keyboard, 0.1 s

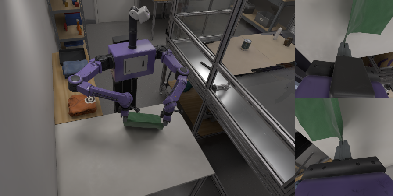R -69 1170 957, 0 100 1, -10 1 -99, 2. L 212 1160 926, 0 100 1, 10 -1 99, 2. Base. Camera 1329, 5 70 71, 100 -7 0

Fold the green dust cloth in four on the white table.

R> x2 L> x2
